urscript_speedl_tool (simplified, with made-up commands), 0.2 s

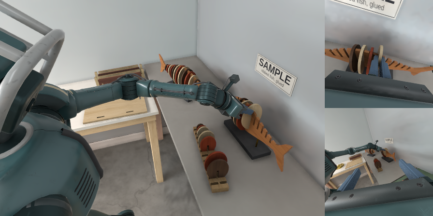R 133 365 19, 15 8 98, 99 2 -16, 110. L 283 516 637, 81 55 21, 26 0 -97, 6. Base. Camera 681, -5 60 80, 100 8 0

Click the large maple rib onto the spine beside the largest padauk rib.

right: speedl(in_tool([0.000, 0.000, 0.000, 0.00, 0.00, 0.00]), a=5)
right: rq_move(0)
left: speedl(in_tool([-0.071, 0.000, 0.046, 0.00, 0.00, 0.00]), a=5)
left: rq_move(255)
set_base([0.000, 0.000, 0.00])
